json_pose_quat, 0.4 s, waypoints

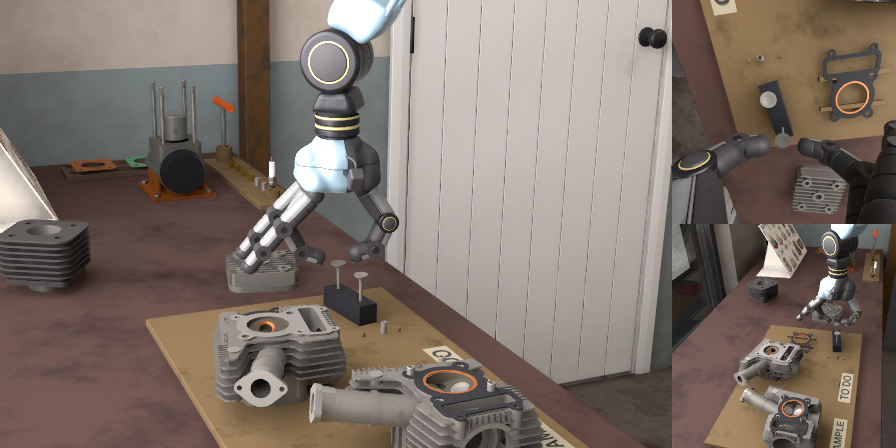R 676 -141 81, -1 0 -100, 97 25 -1, 32, tips 0 -29 158, 30 124 157, 0 27 160, -30 124 157. Camera 621 1205 540, 4 -96 -29, -100 -4 1
{"arm": {"position": [0.676, -0.141, 0.081], "rotation": [0.003, -0.611, -0.792, 0.003], "gripper": 0.032, "thumb": [0.000, -0.029, 0.158], "index": [0.030, 0.124, 0.157], "middle": [0.000, 0.027, 0.160], "ring": [-0.030, 0.124, 0.157]}}

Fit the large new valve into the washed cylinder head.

{"arm": {"position": [0.676, -0.141, 0.076], "rotation": [0.002, -0.610, -0.792, 0.003], "gripper": 0.021, "thumb": [0.000, -0.025, 0.157], "index": [0.030, 0.125, 0.156], "middle": [0.000, 0.019, 0.160], "ring": [-0.030, 0.125, 0.156]}}
